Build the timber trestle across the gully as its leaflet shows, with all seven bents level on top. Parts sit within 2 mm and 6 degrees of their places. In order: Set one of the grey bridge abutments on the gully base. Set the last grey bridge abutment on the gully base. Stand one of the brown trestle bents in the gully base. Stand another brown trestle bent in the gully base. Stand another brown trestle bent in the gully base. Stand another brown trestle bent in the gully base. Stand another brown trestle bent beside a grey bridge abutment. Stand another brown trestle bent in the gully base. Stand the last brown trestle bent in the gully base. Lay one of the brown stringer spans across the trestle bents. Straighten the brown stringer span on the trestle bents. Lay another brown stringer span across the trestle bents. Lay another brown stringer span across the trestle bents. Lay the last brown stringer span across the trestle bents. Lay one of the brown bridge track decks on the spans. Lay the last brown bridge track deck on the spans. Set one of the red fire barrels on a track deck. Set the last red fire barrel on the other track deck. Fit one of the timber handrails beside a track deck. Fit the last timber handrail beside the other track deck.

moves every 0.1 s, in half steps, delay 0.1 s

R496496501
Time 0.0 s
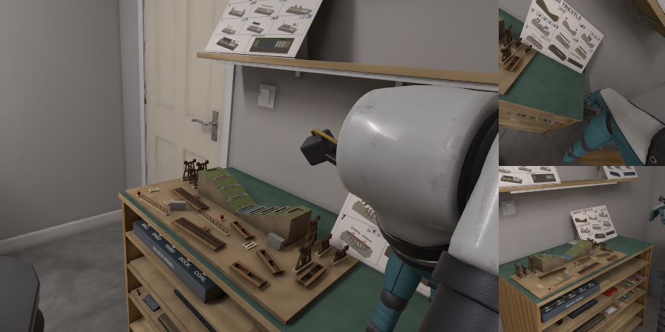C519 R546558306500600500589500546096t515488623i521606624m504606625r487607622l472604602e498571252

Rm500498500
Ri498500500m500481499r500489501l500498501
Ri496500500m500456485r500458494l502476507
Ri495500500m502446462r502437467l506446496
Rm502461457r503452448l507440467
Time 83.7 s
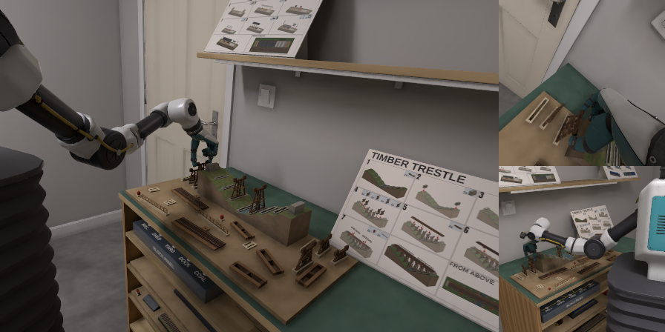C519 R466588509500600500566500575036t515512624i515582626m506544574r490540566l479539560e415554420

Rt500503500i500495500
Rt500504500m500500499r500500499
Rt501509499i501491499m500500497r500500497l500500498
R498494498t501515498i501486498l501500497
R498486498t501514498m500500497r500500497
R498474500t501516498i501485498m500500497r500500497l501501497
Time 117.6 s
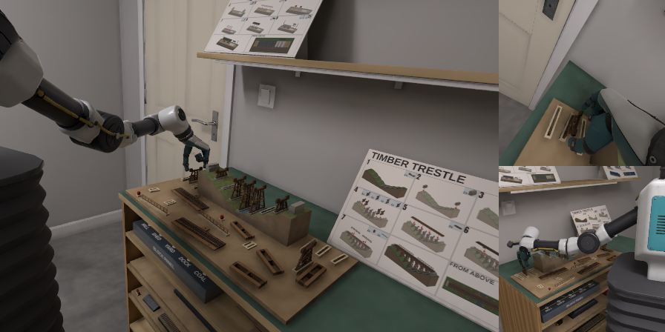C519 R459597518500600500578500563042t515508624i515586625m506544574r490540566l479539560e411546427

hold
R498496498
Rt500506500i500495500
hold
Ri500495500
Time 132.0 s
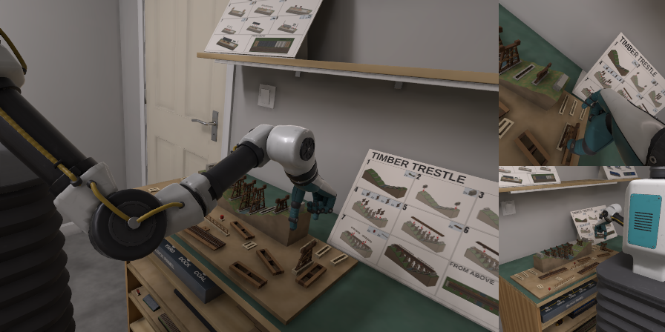C519 R542583402501600499574500567046t515505624i515589625m506544574r490540566l478539560e460558344

R505528483
R499518496
hold
hold
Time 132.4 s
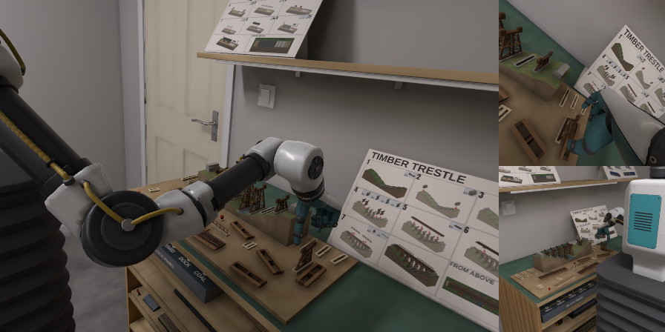C519 R543589398500600500572500570046t515505624i515589625m506544574r490540566l478539560e461557338

hold
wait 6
R499502496503500506500t500504500i500496500
R501506494508502509500t500509500i500491500m500500499r500500498l500501498
R503510491510502513500t500504500i500496500m500500501r500500499l501500500
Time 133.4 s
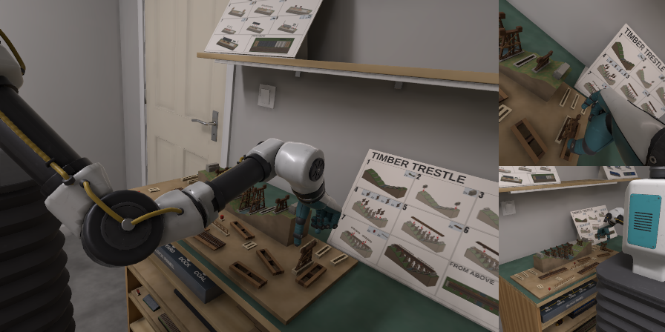C519 R544589398498600501572501570043t515507624i515586625m506544574r490540566l478539560e461557338

R503512491510502515500t500498500i500502500r500500501
R501516494r500500501l500500501
R500520498503500506500
R496516501502500502500
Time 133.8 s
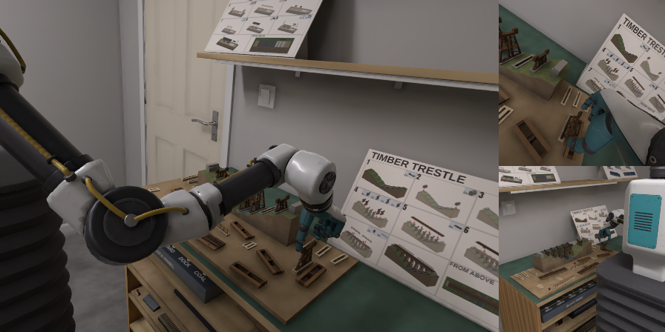C519 R544593397491599507573502569042t515508624i515586625m506544575r490540566l479539560e462555337

hold
hold
hold
Rt500506500i500495500
hold
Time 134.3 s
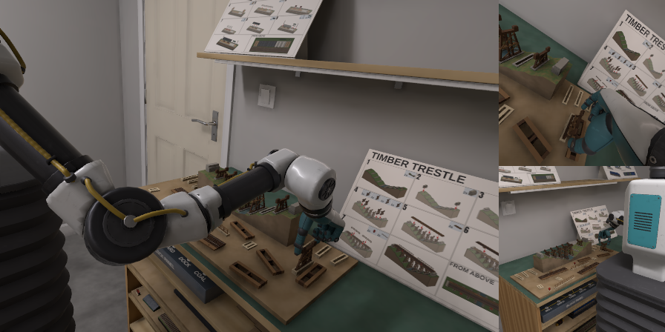C519 R544595397490599508573502569043t515507624i515586625m506544575r490540566l478539560e462555338

Rt500506500i500495500
Rt500504500i500495500
Rt500503500i500499500
Ri500497500m500500499
Rt500508499i500491499m500500497r500500498l501500498
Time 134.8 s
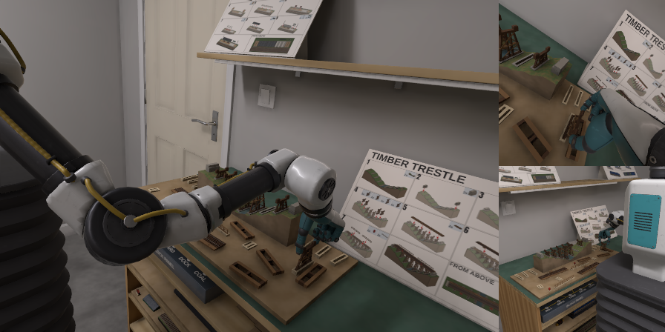C519 R544595397490599508573502569034t515513624i515581625m506544575r490540566l478539560e462555338

Rt501513498i501485498r500500497
R498494500m500500497r500500497l501500497
R498486500t501515498i502484498m500500497r500500497
R498474500m500500497r500500497l501500497
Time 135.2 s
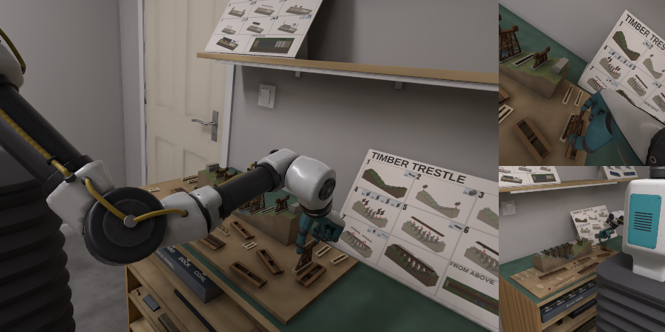C519 R544594397490599508573502569032t515515624i515579625m506544571r490540563l479539557e462555338

R496460501m500500497r500500497
R496454501i501485498m500500497r500500497l500500498
R496466501m500500497r500500497l500500498
R498482500
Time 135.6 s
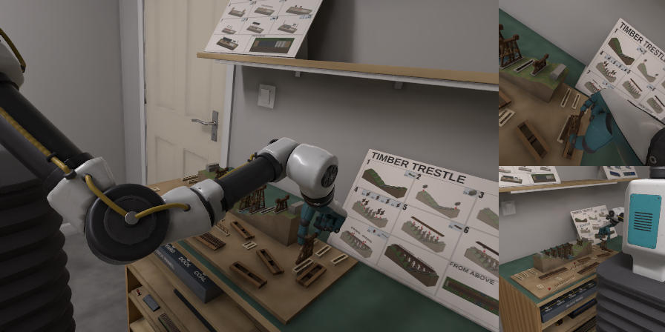C519 R544588397490599508573502569032t515514624i515579625m506544567r490540559l479539554e463553336

Rm500500497r500501498l500501498
hold
hold
R496480501m500501499r499501499l500501499
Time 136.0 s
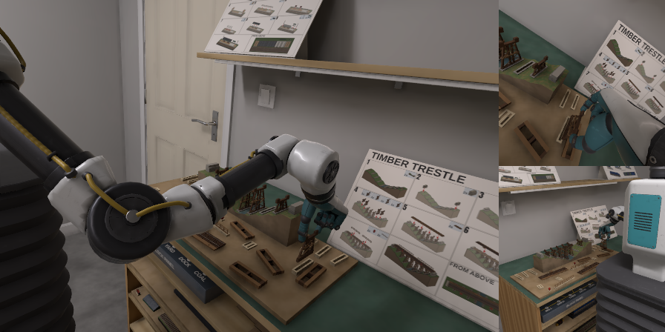C519 R544587397490599508573502569032t515514624i515579625m506544564r491541557l479540552e464553336

R495460505
R491436518
R483422535498500498500r500502499l500501500
R477418556
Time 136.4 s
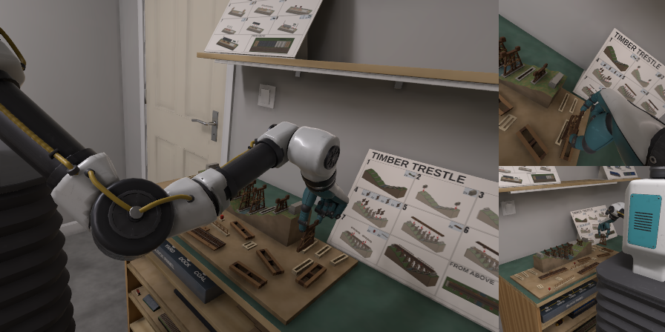C519 R544579399490599508573502569033t515514624i515579625m506545563r490541556l478541551e465551336

R471422574498500498500
R465434587495500497500
R463446595495500497500
R460460602495500497500
